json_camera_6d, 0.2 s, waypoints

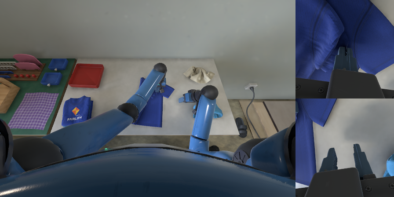R 232 13 790, -28 18 94, 96 2 28, 35. L 71 -62 891, 0 46 89, 100 1 0, 2. Base. Camera 784, 0 -47 -88
{"right": {"position": [0.232, 0.013, 0.790], "rotation": [-0.032, -0.984, 0.174, 0.960, 0.018, 0.281], "gripper": 0.035}, "left": {"position": [0.071, -0.062, 0.891], "rotation": [0.007, -0.887, 0.461, 1.000, 0.007, -0.001], "gripper": 0.002}, "base": [0.000, 0.000, 0.000]}

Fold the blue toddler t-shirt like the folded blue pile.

{"right": {"position": [0.231, 0.013, 0.791], "rotation": [-0.033, -0.984, 0.176, 0.960, 0.018, 0.279], "gripper": 0.035}, "left": {"position": [0.066, -0.075, 0.869], "rotation": [0.007, -0.886, 0.464, 1.000, 0.004, -0.007], "gripper": 0.000}, "base": [0.000, 0.000, 0.000]}
